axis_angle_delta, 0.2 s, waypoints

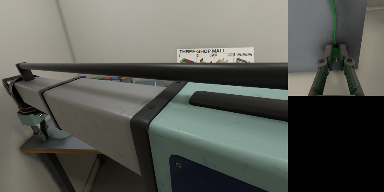R 781 -438 17, 8 -1 -100, 4 100 0, 11. Base. Camera 333 -55 421, 6 -87 -49, -100 -5 -3

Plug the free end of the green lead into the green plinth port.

position: -0.2 -0.6 1.7; rotation: 0.00 0.00 -1.00 1.3; gripper: 0.0
